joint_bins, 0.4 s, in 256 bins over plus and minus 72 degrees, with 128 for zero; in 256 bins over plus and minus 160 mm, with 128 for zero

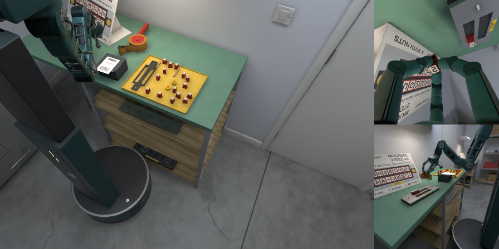R joints -32 13 120 -15 -105 -76, 454 271 1021, 28 65 -70, -46 74 50, 14, tips 0 -17 153, 10 6 151, -16 9 153. Torso joints 756. Base. Camera -354 -683 1836, 52 21 -82, 44 -90 5

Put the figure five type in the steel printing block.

109 144 108 123 141 71 0 128 128 128 128 128 128 127 128 128 128 128 128 128
